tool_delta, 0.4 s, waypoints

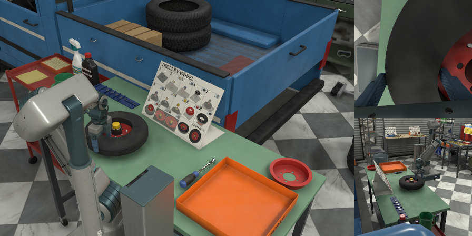R -320 990 1225, -1 100 1, 43 0 90, 86. Base. Camera 1939, 1 57 82, 100 -1 0

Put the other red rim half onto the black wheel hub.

R495499468500501501500 B500500500
